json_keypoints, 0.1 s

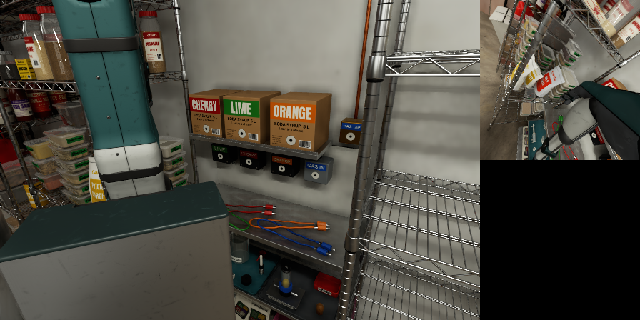R 445 16 1285, 0 0 -100, 100 0 0, 96, tips 15 -12 123, 21 106 124, 4 106 125. Base. Camera -401 -64 1513, 90 -24 -37, -28 -96 -4
{"arm": {"points": [445.2, 15.9, 1404.9, 387.1, 16.0, 1284.9, 503.1, 16.1, 1284.8], "thumb": [15.0, -12.0, 123.1], "index": [21.2, 105.6, 124.3], "middle": [4.0, 106.3, 125.3]}, "base": [0.0, 0.0, 0.000]}

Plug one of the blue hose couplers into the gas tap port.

{"arm": {"points": [445.1, 16.1, 1383.8, 387.1, 16.1, 1263.8, 503.1, 16.1, 1263.8]}, "base": [0.1, 0.0, 0.001]}
